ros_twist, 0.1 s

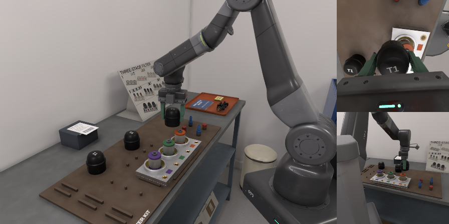R 322 -432 140, 1 -1 -100, -82 58 -1, 69. Base. Camera 615 435 543, -28 -88 -38, -95 30 0

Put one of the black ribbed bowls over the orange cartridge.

twist: {linear: {x: -0.070, y: 0.085, z: -0.052}, angular: {x: -0.03, y: 0.02, z: 0.73}}
gripper: {position: 0.058}
cmd_vel: {linear: {x: 0.000, y: 0.000}, angular: {z: 0.00}}
